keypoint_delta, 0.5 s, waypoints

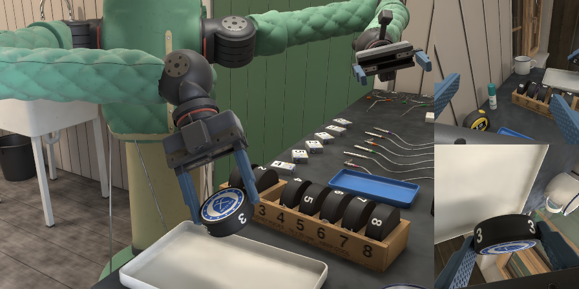R 10 283 539, 29 71 -65, 90 -43 -6, 72. L 351 165 875, -12 11 -99, -96 25 15, 110. Camera 397, 0 34 94, 100 0 0

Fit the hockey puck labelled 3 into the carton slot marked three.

R517460542565522558472487474 L500500500500500500500500500
